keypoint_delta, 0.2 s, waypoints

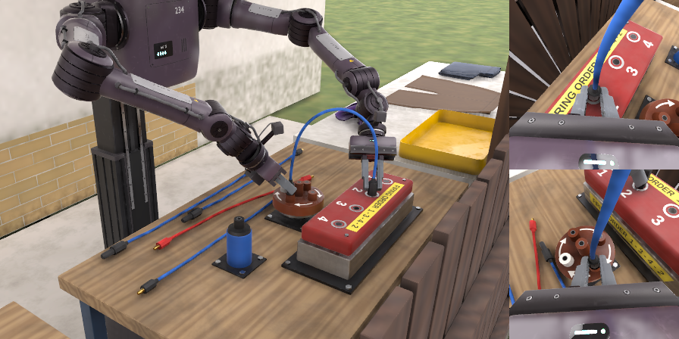R 87 571 1148, 63 72 28, 41 0 -91, 17. L 289 552 1120, -6 72 -70, -100 1 10, 20. Base. Camera 1534, 0 42 91, 100 -1 0

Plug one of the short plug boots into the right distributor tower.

R502507500503505483489505514 L500508499519503502479504506 B500500500
